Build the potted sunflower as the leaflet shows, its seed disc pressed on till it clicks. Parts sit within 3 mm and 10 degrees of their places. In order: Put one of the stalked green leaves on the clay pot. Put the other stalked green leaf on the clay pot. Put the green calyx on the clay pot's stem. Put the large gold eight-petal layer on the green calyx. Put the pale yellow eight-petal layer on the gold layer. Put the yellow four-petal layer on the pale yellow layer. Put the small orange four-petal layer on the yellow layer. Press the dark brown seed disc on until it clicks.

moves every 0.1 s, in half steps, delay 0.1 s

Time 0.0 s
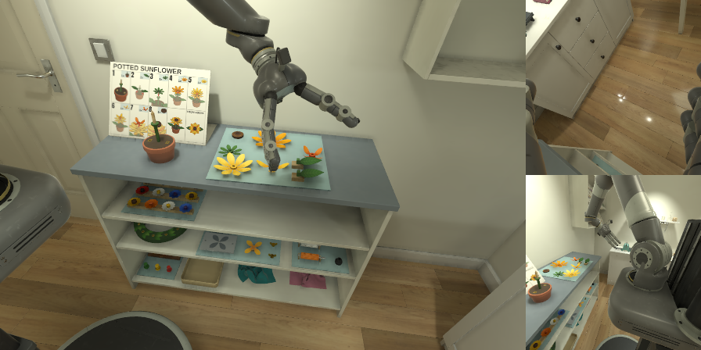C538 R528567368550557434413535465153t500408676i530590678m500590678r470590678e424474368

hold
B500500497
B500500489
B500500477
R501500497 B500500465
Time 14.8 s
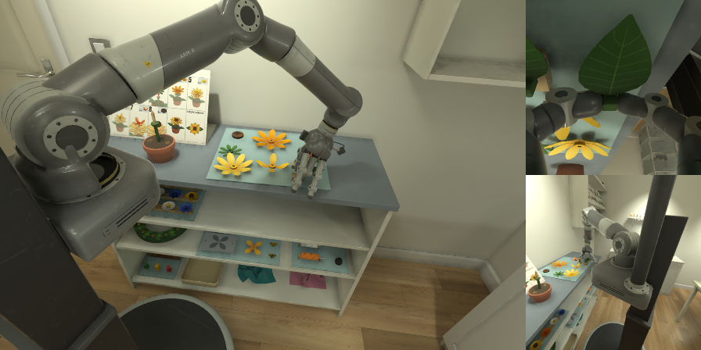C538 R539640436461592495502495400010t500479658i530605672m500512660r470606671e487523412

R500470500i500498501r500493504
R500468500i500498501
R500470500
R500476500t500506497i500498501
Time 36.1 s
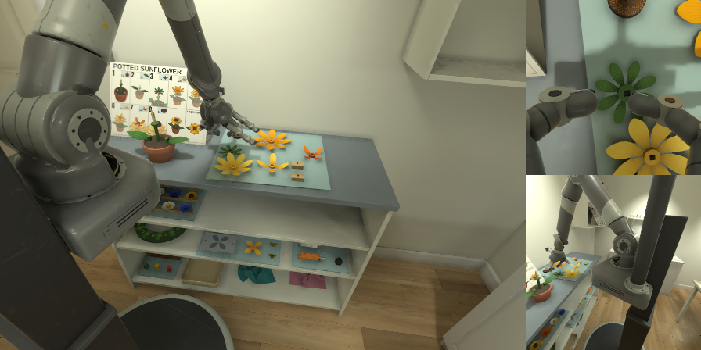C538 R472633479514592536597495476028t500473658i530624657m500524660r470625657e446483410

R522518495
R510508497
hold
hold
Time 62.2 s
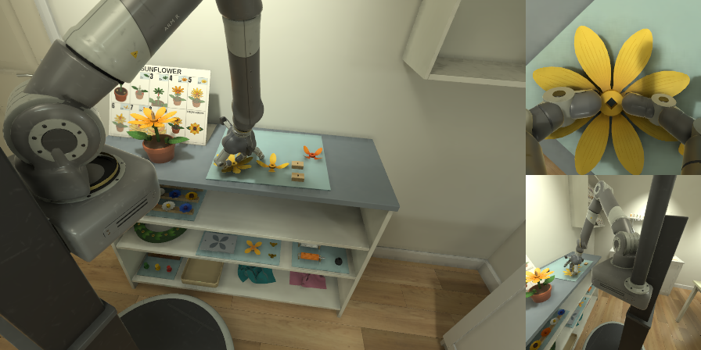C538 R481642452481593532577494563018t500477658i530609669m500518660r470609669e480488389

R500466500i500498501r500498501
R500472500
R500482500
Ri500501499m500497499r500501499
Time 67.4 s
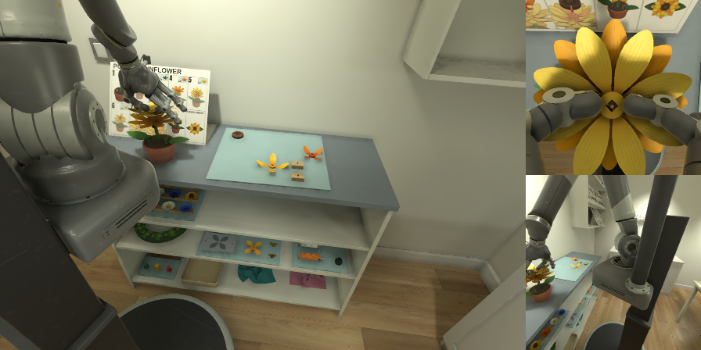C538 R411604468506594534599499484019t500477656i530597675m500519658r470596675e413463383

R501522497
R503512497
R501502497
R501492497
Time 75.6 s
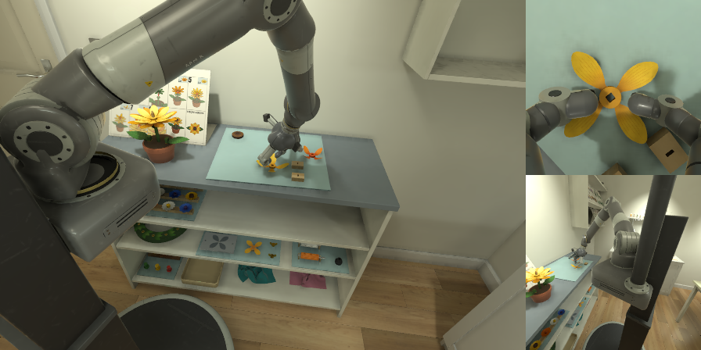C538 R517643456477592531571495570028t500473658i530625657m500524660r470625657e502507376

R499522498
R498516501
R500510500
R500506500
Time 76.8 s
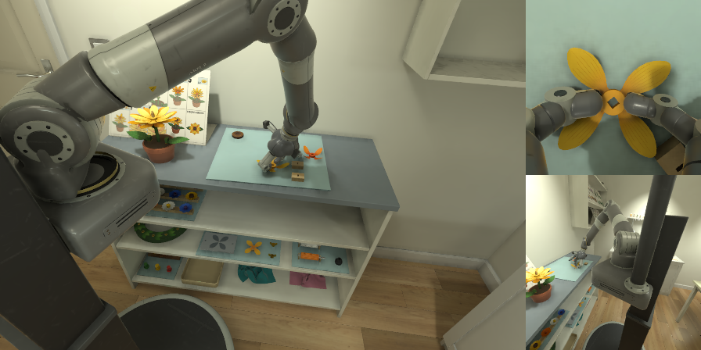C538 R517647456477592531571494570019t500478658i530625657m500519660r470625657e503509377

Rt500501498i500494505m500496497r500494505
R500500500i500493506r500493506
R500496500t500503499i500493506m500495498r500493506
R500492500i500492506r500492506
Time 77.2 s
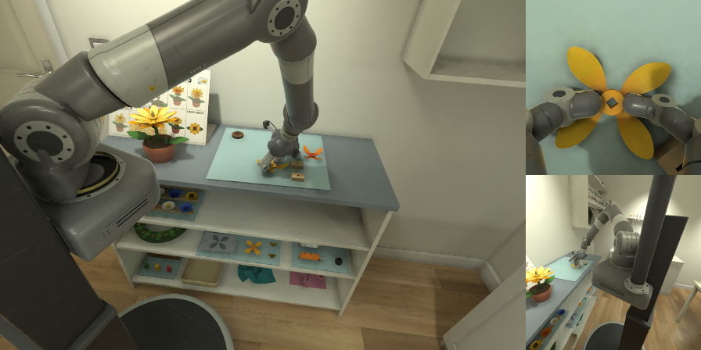C538 R517647456477592531571494570018t500477658i530619662m500518659r470620661e503509376

R500486500t500504499i500492506m500494498r500492506
R500476500r500493505
R500468500t500503499i500493504m500496499r500492505
R500464500t500502499i500496502r500495503
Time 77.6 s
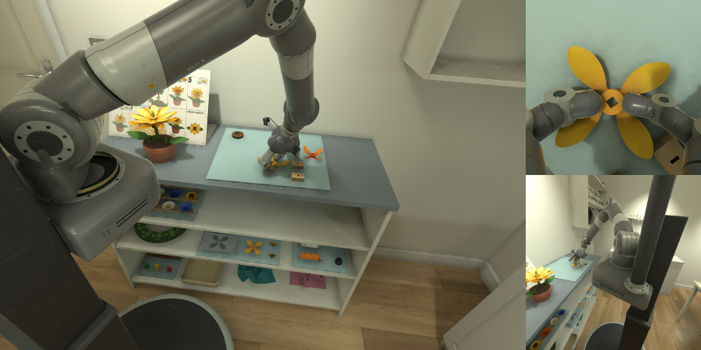C538 R517642456477592531571494570018t500477658i530610669m500518660r470610668e501506375

R500464500
R500470500i500498501r500498501
R500476500i500499501
R500486500
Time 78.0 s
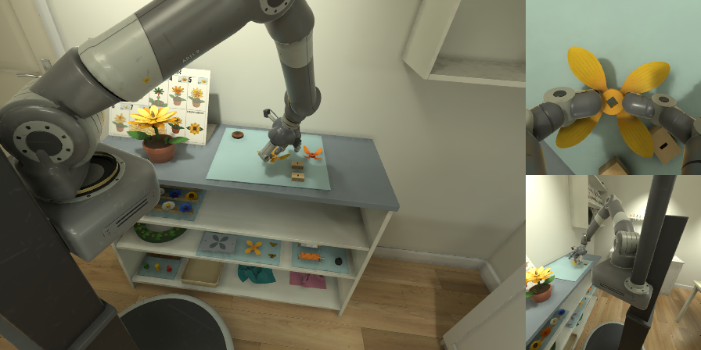C538 R517635456477592531571494570018t500477658i530607670m500518660r470606671e499501374

hold
Ri500500499r500501499
hold
R498498501
R494486500501500497500
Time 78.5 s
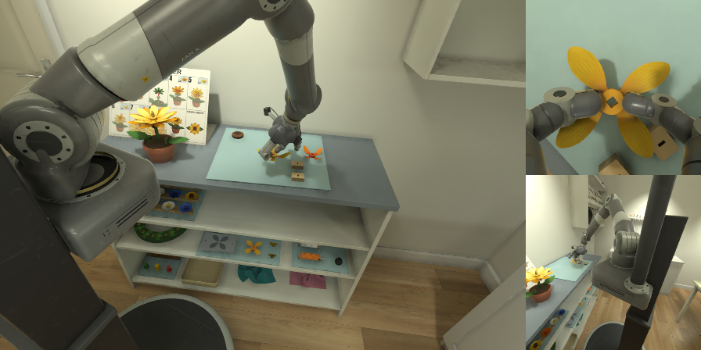C538 R517635456477592531571494570018t500477658i530606670m500518660r470607670e499501374

R488472502501500496500
R475452502501502491500
R461440502502504487500
R445428505503504484500m500496498
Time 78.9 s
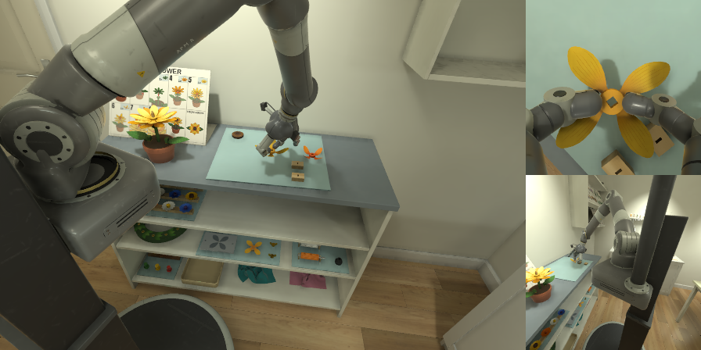C538 R513627456482593532572490569018t500477658i530607670m500518660r470607670e491490373

R427420507503502484500i500500501
R413420510501502485500t500503498i500498502m500495497r500498501
R404426510502502487500i500495503m500494497r500495503
R399434512503502489500t500504498i500493504r500493504
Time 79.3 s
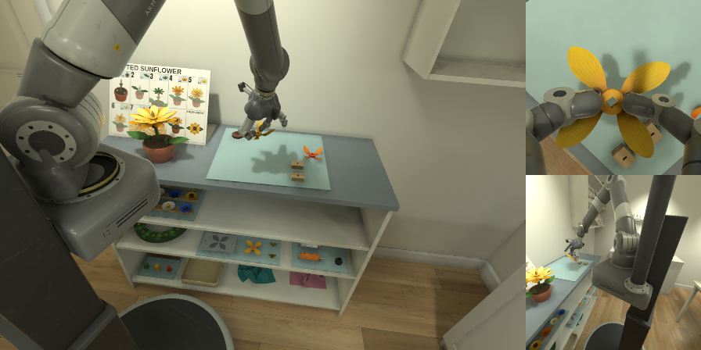C538 R493608458496593535571478567018t500477658i530605671m500518660r470605671e469472371

R396440511502502493500i500493504m500493496r500493504
R392448510t500505498i500493503m500492496r500493504
R388456511500500500500i500495502
R389462513i500496501r500496502
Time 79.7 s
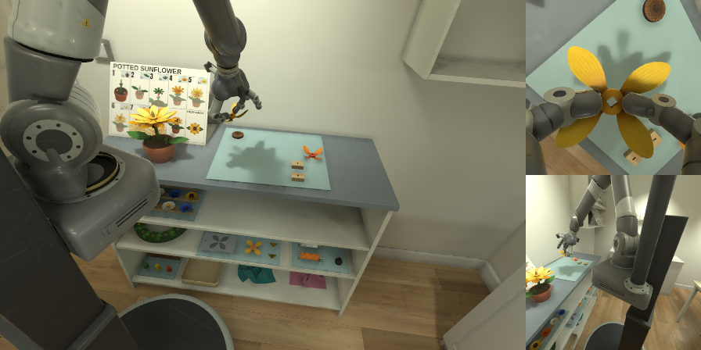C538 R473597460500593537571475565018t500477658i530597675m500518660r470598675e448462369

R385468514497500505500
R383476515497498509500
R384484512497498511500
R384492512496498514500
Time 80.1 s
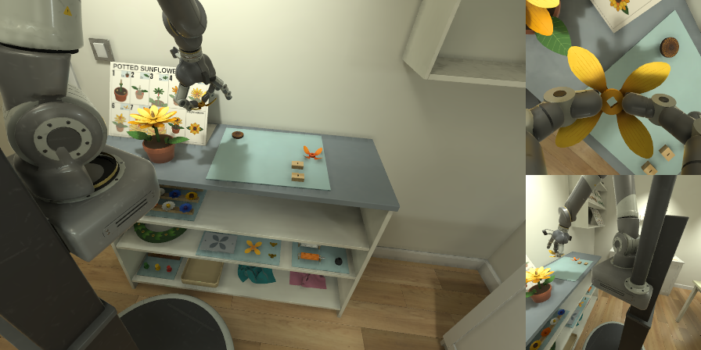C538 R447591463496593535572478566018t500477658i530595676m500518660r470595676e436459367

R385500514497496518500
R396512515497496518500
R409520511495496518500e523512531
R425524510497496516500
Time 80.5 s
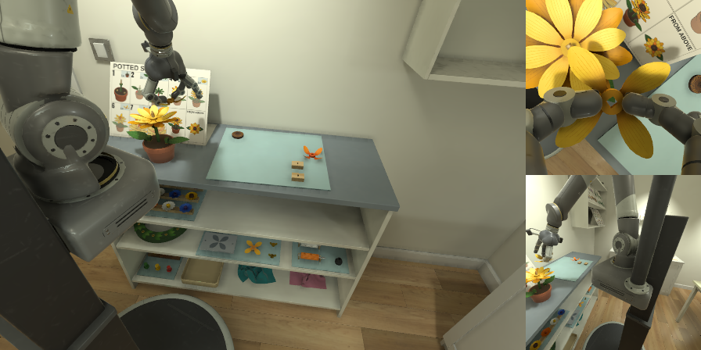C538 R422592465485593533573488568018t500477658i530595676m500518660r470595676e436460372

R444526508498498513500
R459524505t500504498i500500501m500493496r500499500
R473518502501500504500t500505498m500492496
R488508502t500504498m500493496
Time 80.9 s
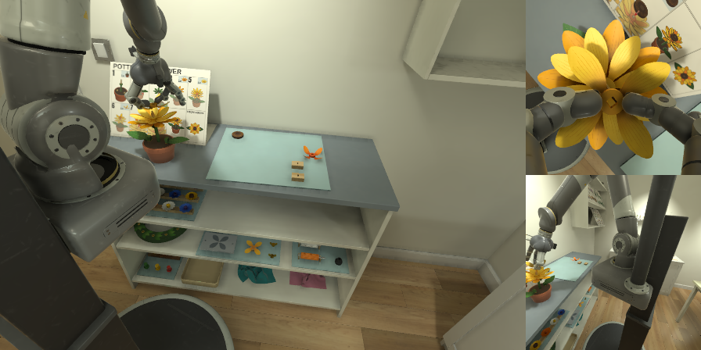C538 R410597467477592531573495568018t500477658i530595676m500518660r470594676e438462378

Rt500503499i500501500m500495498r500502499
R502500499t500502499i500505497m500496498r500506497
Ri500508496r500509496
R500502500i500508495r500509496
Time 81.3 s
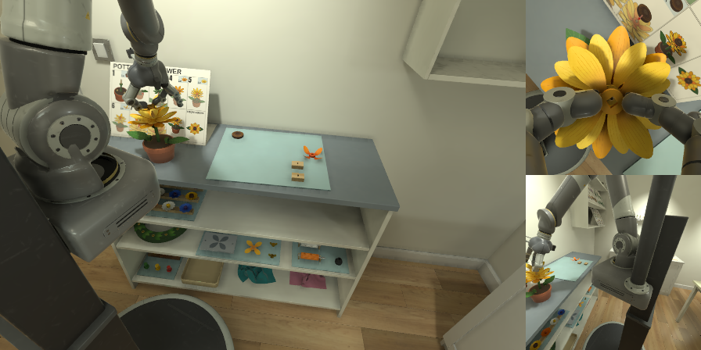C538 R410598467477592531573495568018t500477658i530597675m500518660r470597675e438462378

R501506502498498501500i500507496r500507497
R501510502
R501512502499498503500
R500510500
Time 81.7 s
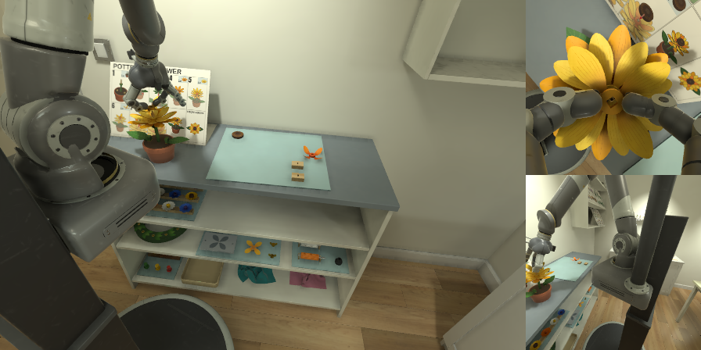C538 R409599467476592530572496569018t500477658i530605671m500518660r470606671e440464381

R500510500500500500500i500502499r500501499
R500510500
R500512500
R500516500
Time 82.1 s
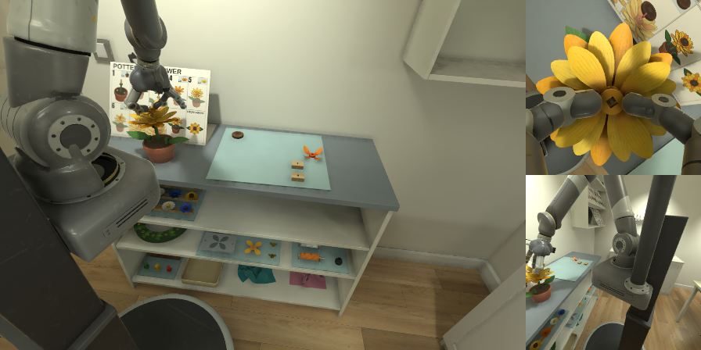C538 R409602467476592530572496569018t500477658i530607670m500518660r470607670e441465383

R500518500
R499516498
R499512498
R500510500
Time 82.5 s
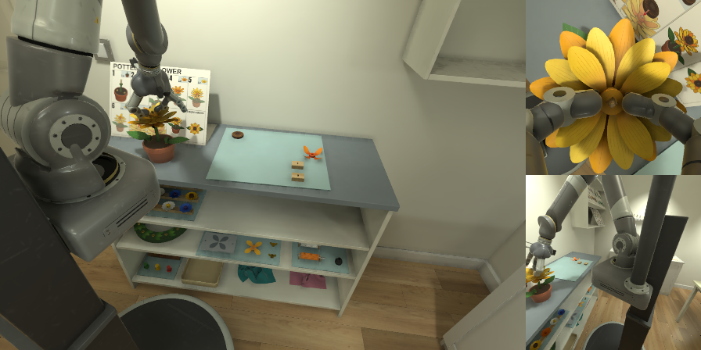C538 R409605467476592530572496569018t500477658i530607670m500518660r470607670e442466385

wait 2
Rt500503499i500499501r500499500
Rt500502499
Ri500499500m500497498
Rt500501500i500500499m500499500r500501500
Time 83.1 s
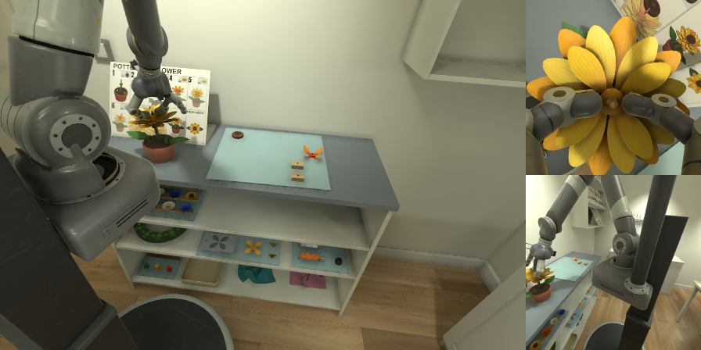C538 R409606467476592530572496569018t500477658i530606671m500518660r470606670e442466386

R500498500t500499500i500501499m500501500
Rt500497500m500502500
R500496500t500496500m500504500
R500486500i500507496m500505500r500507495
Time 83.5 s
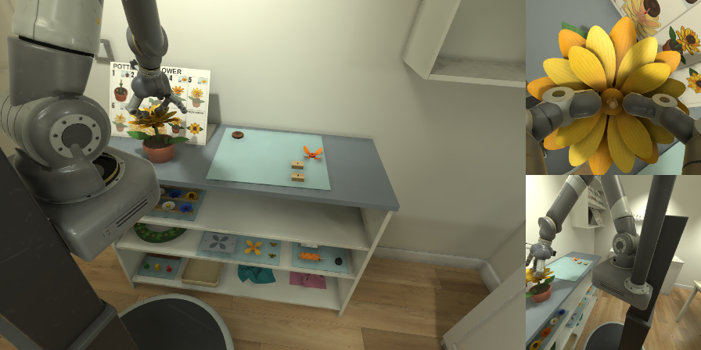C538 R409606467476592530572496569022t500475658i530607669m500520660r470607670e442466385

R504472499i500511493r500512491
R521458500i500512491r500514490
R542454501499502498500i500510492r500510492
R573462506499506498500i500507494r500506495
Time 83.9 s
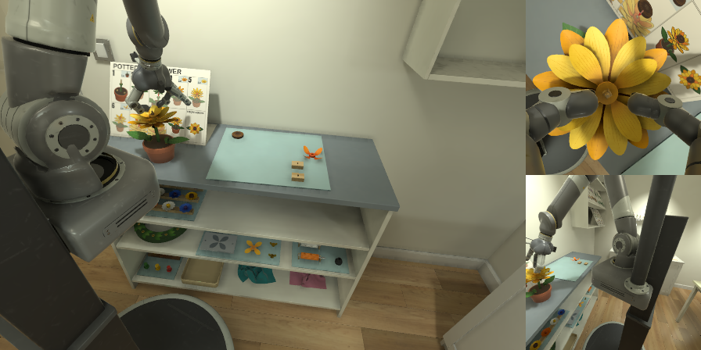C538 R414598467477593530572495569027t500473658i530619661m500524660r470622659e441463378

R597474508501510496500i500505496r500502498
R612488508500514494500t500501500r500505496
R618498508499518492500
R620506507501522489500
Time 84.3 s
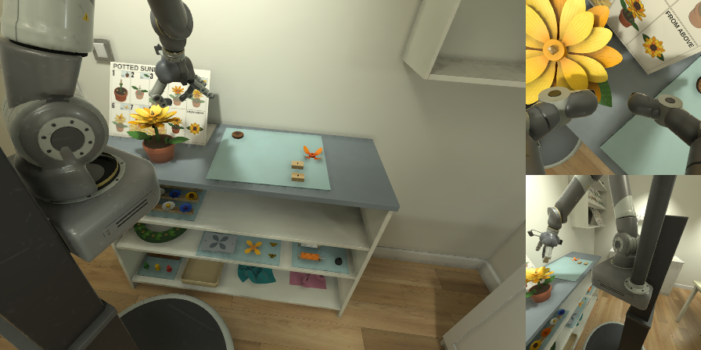C538 R438594469484593533579492561027t500474658i530624657m500524660r470623658e444462375

R618510506501524489500r500501499
R618514506501526491500
R618518508503526491500
R616520508504524492500
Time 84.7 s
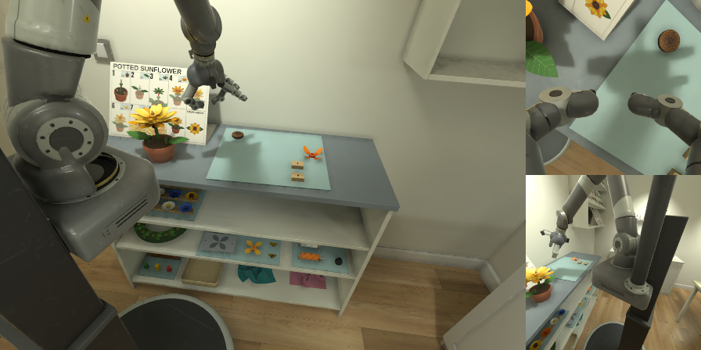C538 R465597471496593535588486545027t500474658i530624657m500524660r470624657e449465377

R616524507504524492500
R618526506504526494500e544524519
R616528507505526496500
R616532507506524498500
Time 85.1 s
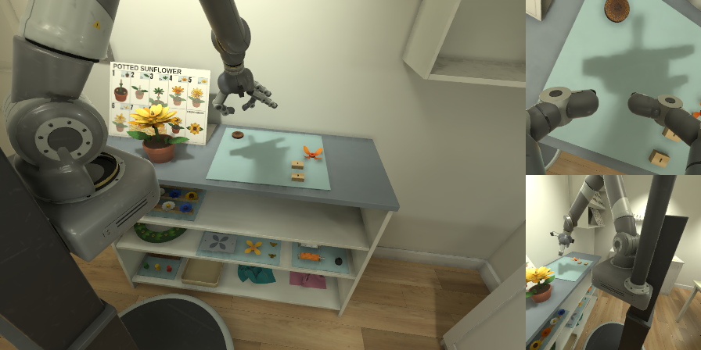C538 R491603472506592538595483527027t500474658i530624657m500524660r470624657e459470381

R614534507506524500500
R614538507506524500500
R614540507507524502500
R612542508508522504500
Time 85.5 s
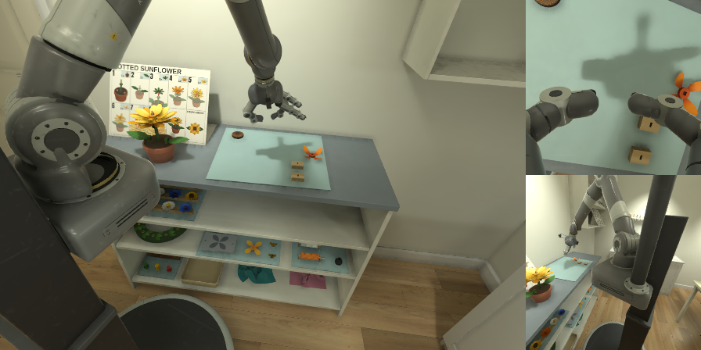C538 R516611474511591540598484509027t500474658i530624657m500524660r470624657e472479386

R611546506506522504500
R607552507506522504500
R602556509506522506500
R594556505506518506500
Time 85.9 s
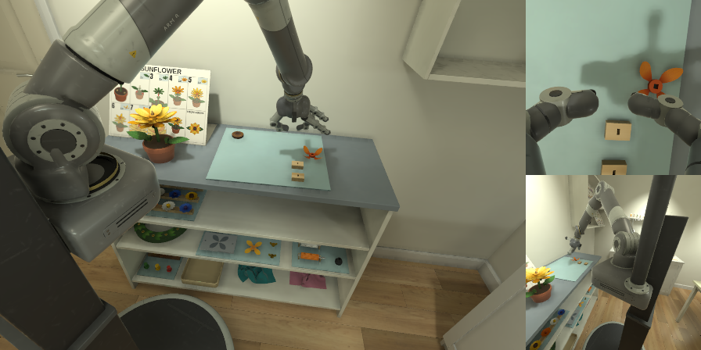C538 R540623476513590541599489492027t500474658i530624657m500524660r470624657e486494389

R582552505504516507500
R564546504504512505500
R549540507503508503500
R535532505503506501500
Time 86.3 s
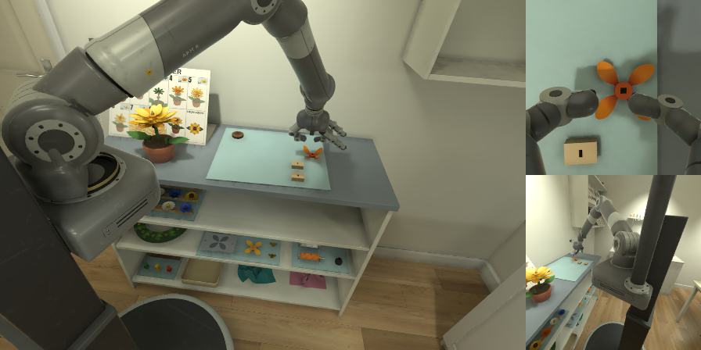C538 R557634477512590542598495483027t500474658i530624657m500524660r470624657e496509391

R523522501
R511510501
R503502501
hold
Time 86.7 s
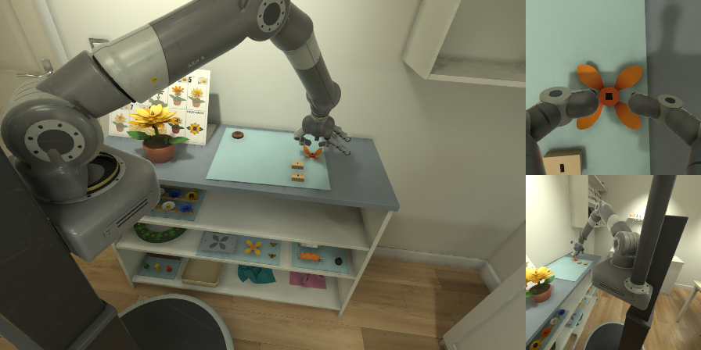C538 R559636477513590542598494482027t500474658i530624657m500524660r470624657e498512391

hold
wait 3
R498498501
hold
hold
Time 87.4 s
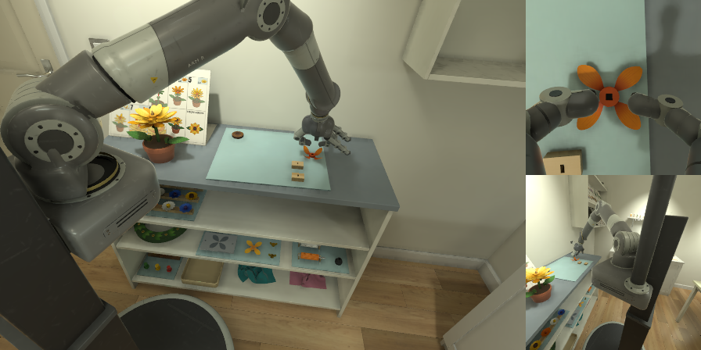C538 R559636477513590542598494482027t500474658i530624657m500524660r470624657e497512391

hold
R502510499
R503518501
R501528502
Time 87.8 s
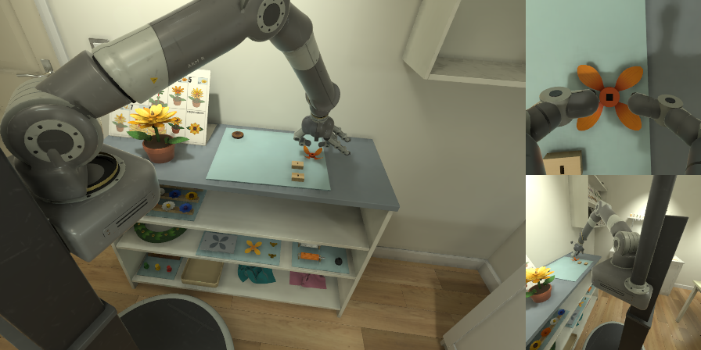C538 R559638477513590542598494482027t500474658i530624657m500524660r470624657e498514392

R500532500
R500530500
R500528500
R500522500
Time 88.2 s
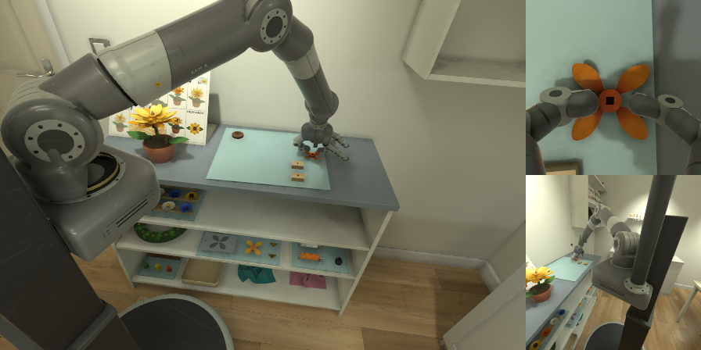C538 R559646477513590542598494482027t500474658i530624657m500524660r470624657e500518393

R500516500
R500510500
R500506500
hold
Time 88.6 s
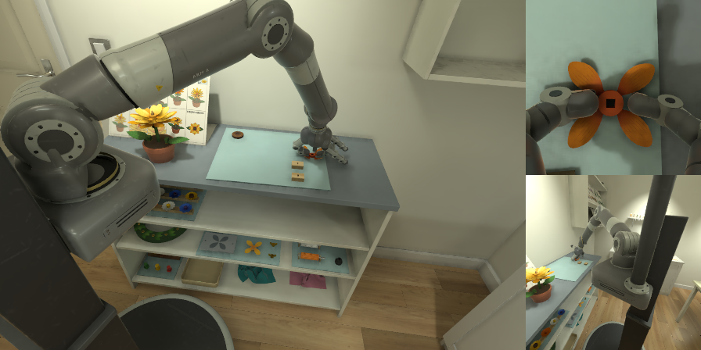C538 R559648477513590542598494482027t500474658i530624657m500524660r470624657e500520393

hold
Rt500505500m500495500
hold
Rm500495500
Rt500503500m500495500
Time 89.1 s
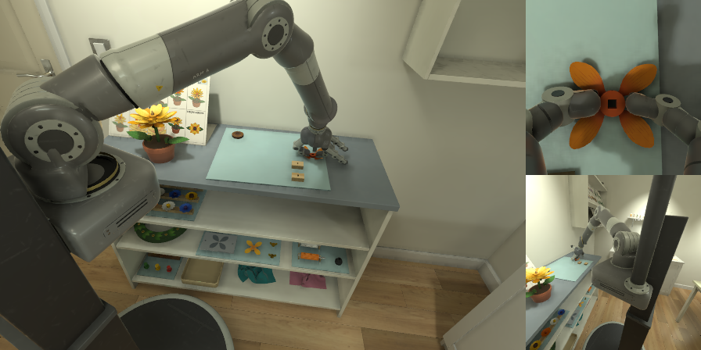C538 R559648477513590542598494482019t500478658i530624657m500520660r470624657e500520393

Rt500499500m500498499
Rt500501498i500495504m500495497r500496503
Ri500493506r500493506
R498500501t500504498i500493506m500495498r500493506
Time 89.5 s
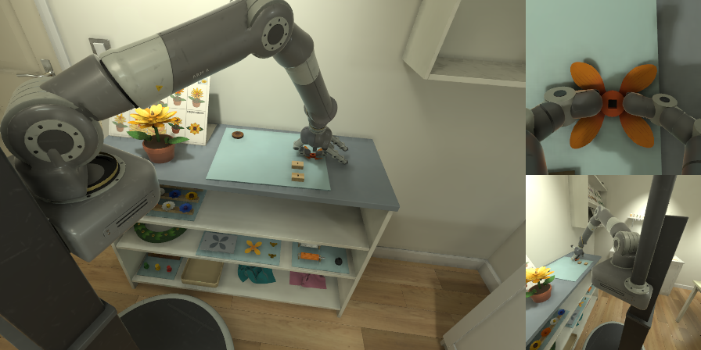C538 R559647477513590542598494482019t500477658i530622659m500519660r470622659e500520393

R500494500i500492506m500494498r500492506
R500488500i500492506r500492506
R500480500t500502499i500492506m500497499r500492506
R500472500i500492505r500493505
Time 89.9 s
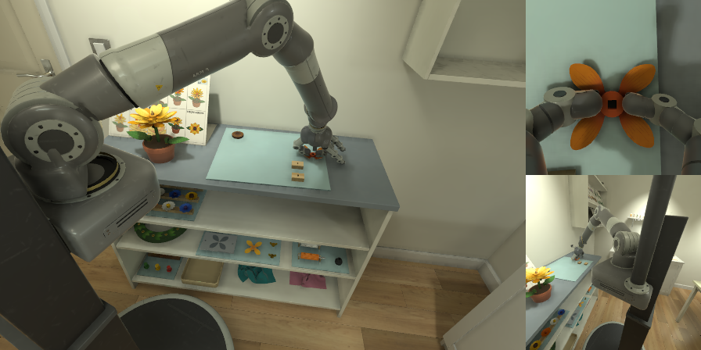C538 R559646477513590542598494482018t500477658i530613666m500519660r470613666e500518393

R500466500i500496503r500497502
R500464500i500498501r500500499
R500466500
R500472500r500499500
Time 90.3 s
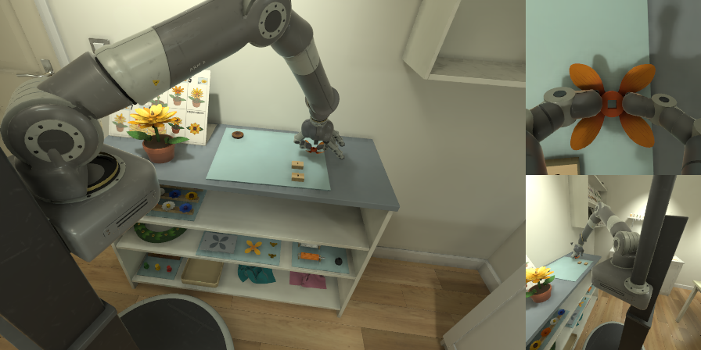C538 R559638477513590542598494482018t500477658i530608670m500519660r470608669e498513392

R500482500
hold
R500498500
hold
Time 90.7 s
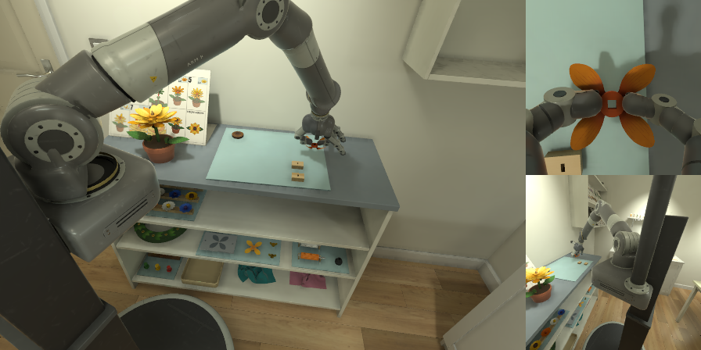C538 R559635477513590542598494482018t500477658i530607670m500519660r470608669e497512392

hold
R494486500
R485470499
R472452499e480456490
R460440498497500499500e467442490
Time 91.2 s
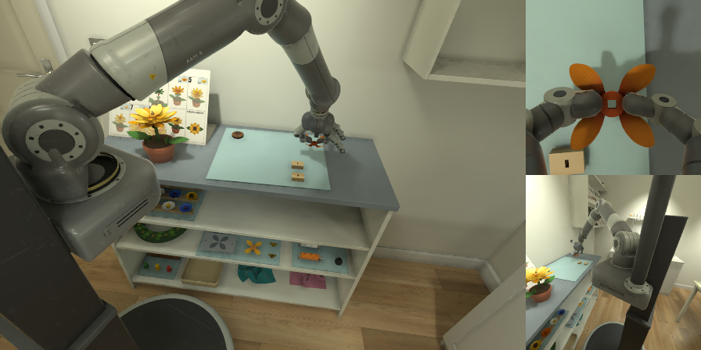C538 R556629477513590542598494482018t500477658i530607670m500519660r470608669e494506390

R444428497
R425420497497500499500t500503499i500498501m500495498r500497502
R412420495497502499500i500496502r500495503
R403426494497502499500t500504498i500494503m500494497r500492504
